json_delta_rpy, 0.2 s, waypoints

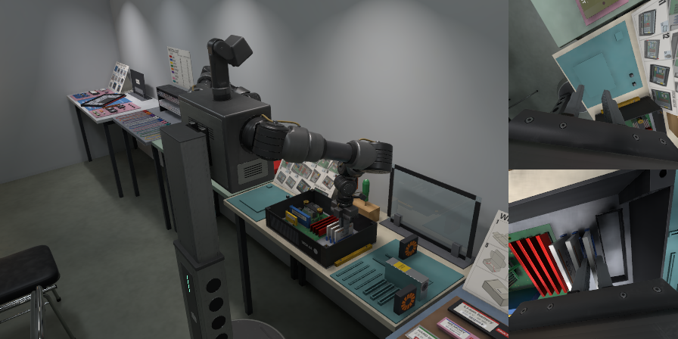R 462 -176 64, 0 0 -100, 2 -100 0, 13. L 372 374 232, 0 0 -100, 80 -61 0, 33. Base. Camera -601 -1277 1054, 46 78 -42, 84 -53 -7

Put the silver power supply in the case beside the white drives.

{"right": {"position": {"x": 0.1, "y": 0.1, "z": 30.9}}, "left": {"position": {"x": -0.1, "y": -0.1, "z": 0.1}}}
